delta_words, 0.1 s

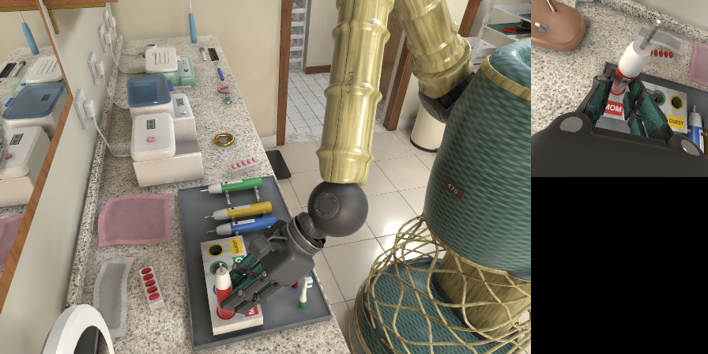R -41 540 347, -66 74 -15, -23 -1 97, 25. Camera 1428, 1 63 77, 100 -1 0

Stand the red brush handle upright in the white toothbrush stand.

R down 4 close 25
